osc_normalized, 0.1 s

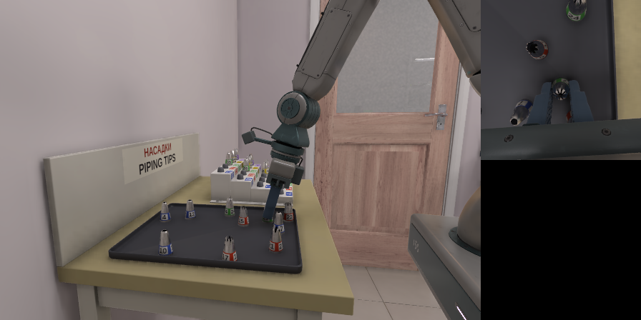R 454 -68 30, 26 4 -97, 14 -99 0, 20. Camera 336 484 233, 31 -94 -16, -95 -32 -1

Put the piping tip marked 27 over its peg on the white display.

[0.000, 0.000, 0.000, 0.000, 0.000, 0.000, 0.70]
